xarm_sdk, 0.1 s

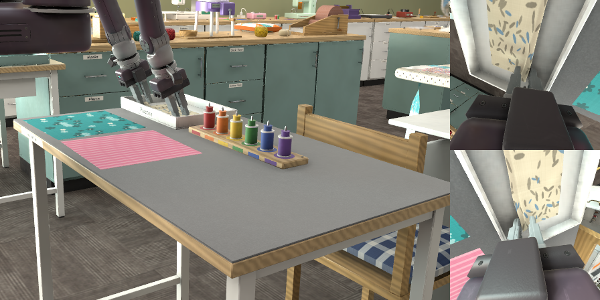R 506 80 29, 37 -1 -93, 93 -2 37, 20. L 510 294 28, 38 -1 -93, -93 1 -38, 20. Base. Camera -353 -1255 378, 58 76 -28, 80 -60 3
right.set_servo_cartesian([506.2, 80.2, 29.3, 158.4, 0.3, 88.9])
right.set_gripper_position(179)
left.set_servo_cartesian([510.3, 294.1, 28.0, -157.9, -0.1, -90.8])
left.set_gripper_position(179)
base.move(0.0, 0.0, 0.0)

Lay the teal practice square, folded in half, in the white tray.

right.set_servo_cartesian([506.0, 80.0, 30.3, 158.4, 0.3, 88.9])
left.set_servo_cartesian([510.0, 293.8, 28.9, -157.8, 0.0, -90.8])
base.move(0.0, -0.1, 0.0)
